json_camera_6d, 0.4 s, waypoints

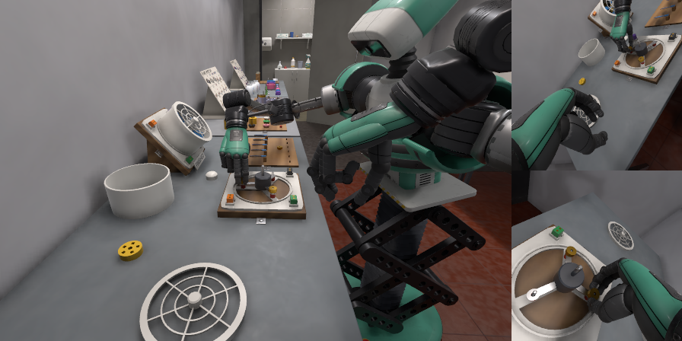R -37 20 721, 1 90 43, -1 43 -90, 12, tips 16 35 123, 24 63 125, 5 61 124, -10 40 60, -21 40 54. L 127 31 365, 2 90 44, 87 20 -44, 24, tips 15 -27 124, 24 -67 125, 6 -66 125, -10 -41 66, -21 -39 60. Camera 1237, -1 -90 -43
{"right": {"position": [-0.037, 0.020, 0.721], "rotation": [1.000, -0.006, -0.019, -0.014, 0.430, -0.903], "gripper": 0.012, "thumb": [0.016, 0.035, 0.123], "index": [0.024, 0.063, 0.125], "middle": [0.005, 0.061, 0.124], "ring": [-0.010, 0.040, 0.060], "little": [-0.021, 0.040, 0.054]}, "left": {"position": [0.127, 0.031, 0.365], "rotation": [0.488, -0.393, 0.780, 0.873, 0.202, -0.444], "gripper": 0.024, "thumb": [0.015, -0.027, 0.124], "index": [0.024, -0.067, 0.125], "middle": [0.006, -0.066, 0.125], "ring": [-0.010, -0.041, 0.066], "little": [-0.021, -0.039, 0.060]}}

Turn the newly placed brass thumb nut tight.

{"right": {"position": [-0.037, 0.021, 0.719], "rotation": [0.564, 0.346, -0.750, -0.826, 0.252, -0.504], "gripper": 0.000, "thumb": [0.017, 0.055, 0.115], "index": [0.022, 0.052, 0.122], "middle": [0.005, 0.052, 0.120], "ring": [-0.010, 0.042, 0.056], "little": [-0.021, 0.041, 0.052]}, "left": {"position": [0.127, 0.032, 0.364], "rotation": [0.488, -0.393, 0.780, 0.873, 0.202, -0.444], "gripper": 0.024, "thumb": [0.015, -0.027, 0.124], "index": [0.024, -0.067, 0.125], "middle": [0.006, -0.067, 0.125], "ring": [-0.010, -0.041, 0.066], "little": [-0.021, -0.039, 0.060]}}
